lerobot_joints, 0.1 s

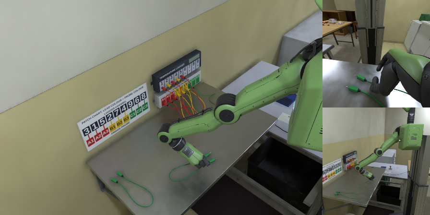R joints 45 -10 17 -109 -127, 412 -99 50, -28 -42 -86, -84 54 2, 9, tips 18 30 106, 18 64 108, 7 44 74, -10 40 66. Torso joints 937. Base. Camera 207 654 1030, 35 -68 -65, -92 -39 -8
{"j1.pos": 45.2, "j2.pos": -9.9, "j3.pos": 16.9, "j4.pos": -109.3, "j5.pos": -127.1, "grip.pos": 10, "thumb_x.pos": 17.7, "thumb_y.pos": 29.5, "thumb_z.pos": 106.2, "index_x.pos": 17.6, "index_y.pos": 64.4, "index_z.pos": 107.7, "middle_x.pos": 6.7, "middle_y.pos": 43.7, "middle_z.pos": 73.6, "ring_x.pos": -9.9, "ring_y.pos": 40.3, "ring_z.pos": 66.3, "t1.pos": 937.4, "forward.pos": 0.0, "left.pos": 0.0, "turn_left.pos": 0.0}

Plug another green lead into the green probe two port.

{"j1.pos": 44.8, "j2.pos": -9.5, "j3.pos": 16.2, "j4.pos": -107.6, "j5.pos": -127.6, "grip.pos": 10, "thumb_x.pos": 17.8, "thumb_y.pos": 29.5, "thumb_z.pos": 106.3, "index_x.pos": 17.2, "index_y.pos": 64.2, "index_z.pos": 107.5, "middle_x.pos": 6.6, "middle_y.pos": 43.7, "middle_z.pos": 73.0, "ring_x.pos": -9.9, "ring_y.pos": 39.8, "ring_z.pos": 66.0, "t1.pos": 937.4, "forward.pos": 0.0, "left.pos": 0.0, "turn_left.pos": 0.0}
